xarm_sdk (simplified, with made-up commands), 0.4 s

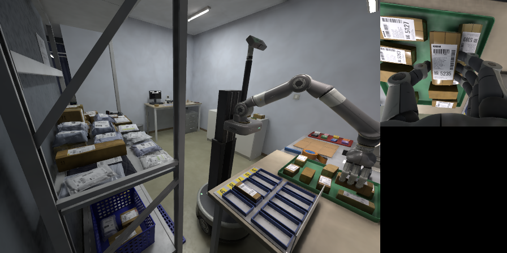R 715 92 953, 1 0 -100, 7 -100 0, 53, tips 0 -40 176, 30 37 178, 0 37 178, -30 37 178. Base. Camera 698 -1014 1434, -76 57 -31, 59 81 3
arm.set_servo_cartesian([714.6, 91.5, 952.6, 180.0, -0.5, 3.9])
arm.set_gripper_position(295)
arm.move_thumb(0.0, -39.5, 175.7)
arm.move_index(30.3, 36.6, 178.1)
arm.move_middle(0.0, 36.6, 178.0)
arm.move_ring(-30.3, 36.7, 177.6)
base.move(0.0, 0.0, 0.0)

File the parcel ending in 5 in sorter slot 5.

arm.set_servo_cartesian([622.4, 30.1, 968.5, 180.2, 0.1, 3.4])
arm.set_gripper_position(213)
arm.move_thumb(0.0, -24.8, 172.3)
arm.move_index(30.3, 28.2, 175.9)
arm.move_middle(0.0, 28.2, 175.9)
arm.move_ring(-30.3, 28.2, 175.9)
base.move(0.2, 0.0, 0.0)
